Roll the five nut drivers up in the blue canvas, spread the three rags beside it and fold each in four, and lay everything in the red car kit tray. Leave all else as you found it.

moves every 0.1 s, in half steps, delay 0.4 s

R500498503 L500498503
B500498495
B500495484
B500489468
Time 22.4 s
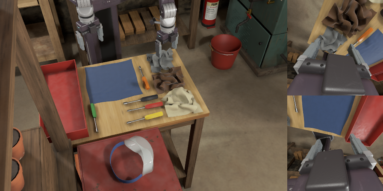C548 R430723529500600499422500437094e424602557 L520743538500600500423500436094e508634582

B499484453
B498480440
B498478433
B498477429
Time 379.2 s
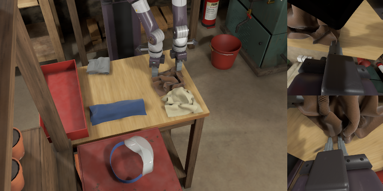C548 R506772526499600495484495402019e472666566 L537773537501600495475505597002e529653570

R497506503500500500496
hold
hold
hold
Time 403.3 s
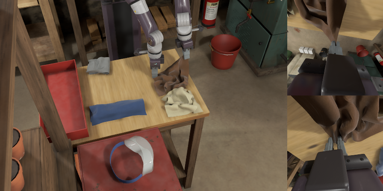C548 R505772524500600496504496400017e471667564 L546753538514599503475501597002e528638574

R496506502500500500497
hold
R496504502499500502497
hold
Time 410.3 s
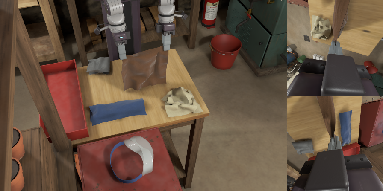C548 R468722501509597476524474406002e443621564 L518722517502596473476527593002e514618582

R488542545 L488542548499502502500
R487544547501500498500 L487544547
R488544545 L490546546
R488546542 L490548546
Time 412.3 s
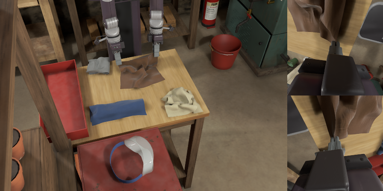C548 R458767542512597477524474406002e446642567 L507768560499596473476526594002e508642574

Re453526596
Re451526595
Re451526595
Re451526595
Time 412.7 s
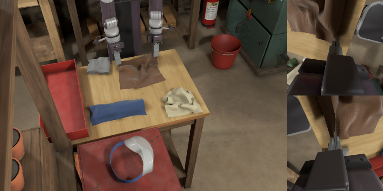C548 R457768544512597477524474406002e446644567 L507769562498596473476526594002e507645574

Re451526595
Re451526595
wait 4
R500482503502500501500 L500482500501500498500
R500462503504502501500 L503462500504500498500
R502444504506500502500 L503442500507500501500
R502432504507500504500 L503432503510500501500
R502426504507500504500 L503426503508500499500
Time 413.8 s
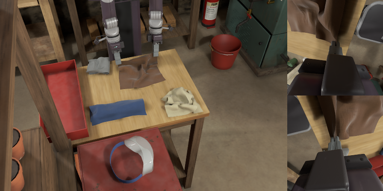C548 R457768545511597477524474406002e447644567 L507769562499596473476526594002e507645574

R500424506507500504500 L502424501508500499500
R498424509507500504500 L500422506508498499500
R497426513507500504500 L501424508508498499500
R496440515 L498440512506500500500
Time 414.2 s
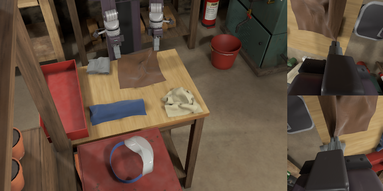C548 R458755545509598481524479405002e446634570 L507756562499598478476521595002e508633578

R495456512503500503500 L498456512
R497466510503500503500 L499466510503500500500
R495468512503500503500 L498468509
R497466513 L498468512503500500500
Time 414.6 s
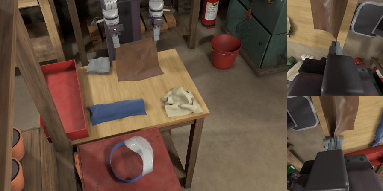C548 R457740547508599486524484404002e443619575 L508740563499599483476516596002e508617586

R497466516503500500500e495484512 L497466513503500500500e500476534
R496466517504500501500 L497464516504500501500
R494466519503500503500 L497464516506500500500
R494464519503500503500 L497464516
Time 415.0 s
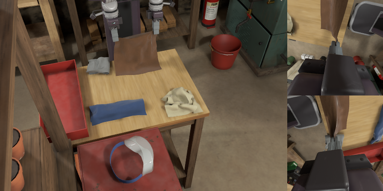C548 R456732549506599487525486404002e441612580 L507733565499599485476514596002e508610592

R493458523504500501500 L495458522504500498500
R491448532506500502500 L492448528506500500500
R489446538506500502500 L493446533507500501500
R488448542507500504500 L492448538507500501500
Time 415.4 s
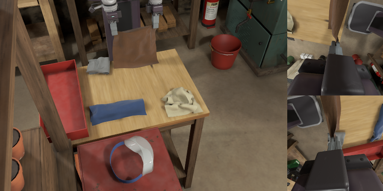C548 R455725553505599489525488404002e439606585 L507726568499599488476512596002e508605599

R489458541507500504500 L493458539507500501500
R488474539507500504500 L492472538508500499500
R488504539507500504500 L493506536510500498500
R489536538509500505500e535492449 L493538533511500499500e496506492
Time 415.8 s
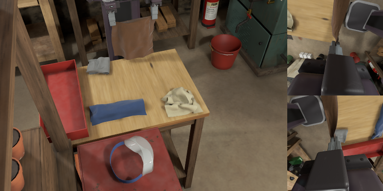C548 R454714559504600493524492403002e435599594 L505715574499600491476509597002e508597609

R492558525506500505500e547510429 L496558523
R496564507e527516462 L500566506e490534431
R499566502e531546448 L503568500e491518445
R497568500 L500568500e493546431
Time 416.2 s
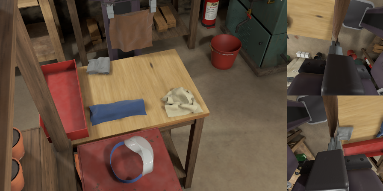C548 R451712568502600497524497403002e431595601 L504713582500600497476503597002e507594616

R497572500 L500572500e491554427
R500574497 L501576498e492562423
R500582497e540574431 L501584498e495574438
R498588496e543584424 L503588497
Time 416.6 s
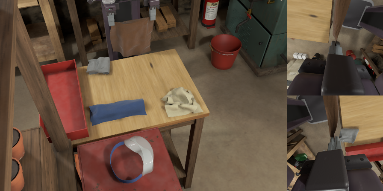C548 R451726570500600500524500403002e440600588 L503726583500600499476501597002e506601605

R498592496 L504592495
R500592494 L505592494
R503586484 L506588484
R505578473 L509578474
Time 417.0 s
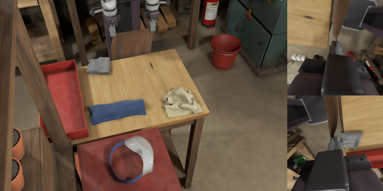C548 R451742569500600500524500403002e448613575 L503743582500600500476500597002e504614591

R504552477 L508550478
L505520491
R499502502
hold
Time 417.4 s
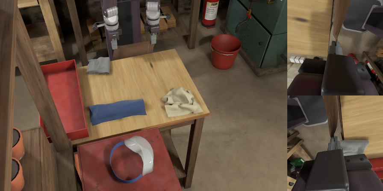C548 R452761566500600500524500403002e454632563 L504762579500600500476500597002e504633580

hold
hold
hold
hold
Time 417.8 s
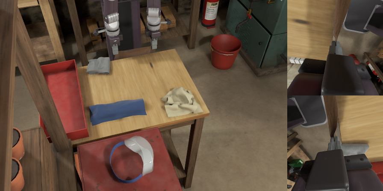C548 R452766563500600500524499403002e455639560 L505767577500600499476501597002e505640577

L500500503
hold
hold
hold
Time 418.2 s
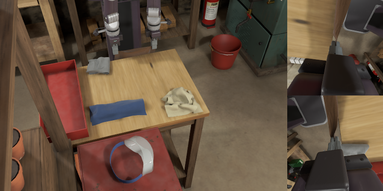C548 R452766563500600500524500403002e455639560 L505767576500600499476501597002e505640577

hold
hold
hold
hold
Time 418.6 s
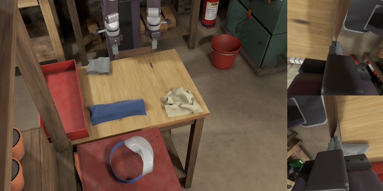C548 R452766563500600500524499403002e455639560 L505767576500600499476501597002e505640577

hold
hold
hold
hold
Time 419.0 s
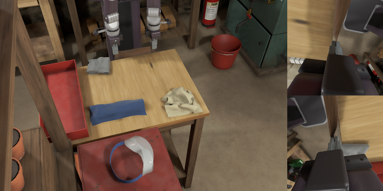C548 R452766563500600500524499403002e455639560 L505767576500600499476501597002e505640577

hold
hold
hold
hold
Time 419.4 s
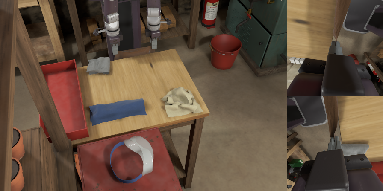C548 R452766563500600500524499403002e455639560 L505767576500600499476501597002e505640577

hold
hold
hold
hold
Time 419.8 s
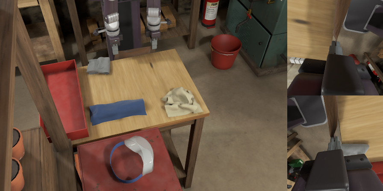C548 R452766563500600500524499403002e455639560 L505767576500600499476501597002e505640577

hold
hold
hold
hold
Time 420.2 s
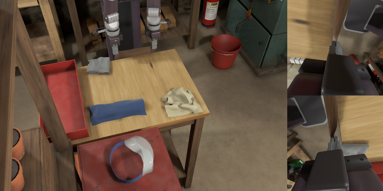C548 R452766563500600500524499403002e455639560 L505767576500600499476501597002e505640577

hold
hold
hold
hold
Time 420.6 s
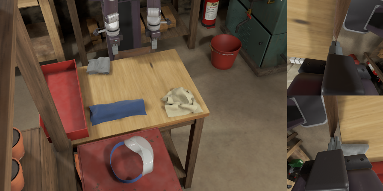C548 R452766563500600500524499403002e455639560 L505767576500600499476501597002e505640577

hold
hold
hold
hold
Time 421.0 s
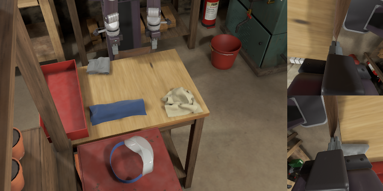C548 R452766563500600500524499403002e455639560 L505767576500600499476501597002e505640577

hold
hold
hold
hold
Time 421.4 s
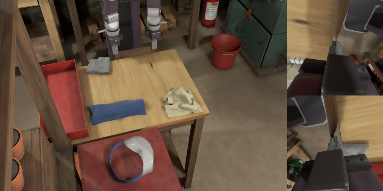C548 R452766563500600500524499403002e455639560 L505767576500600499476501597002e505640577

R503504490 L506504490
R510510479 L509508477
R513512472 L513510466
R516510466 L515510460
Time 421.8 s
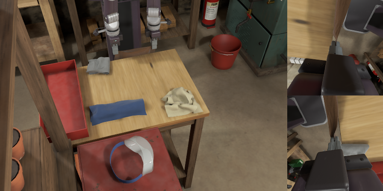C548 R452766563500600500524499403002e455639560 L505767576500600499476501597002e505640577

R514508468 L515508460
R513506469 L514504462
R511504468 L514502462
R511502468 L514502462
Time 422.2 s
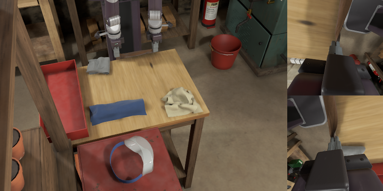C548 R455768558500600500524500403002e455640559 L507768571500600499476501597002e507641576

R511502468 L514502462
R513502466 L514500459
R511502462 L512500458
R509502461 L512500458
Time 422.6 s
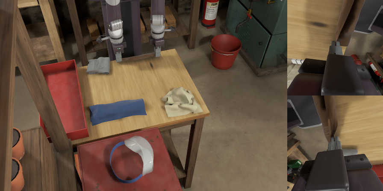C548 R458769551500600500524500403002e455642558 L510770562500600499476501597002e510644574

R512500458 L513500453
R512500455 L514498452
R512500452 L513498451
R512500452 L513498451
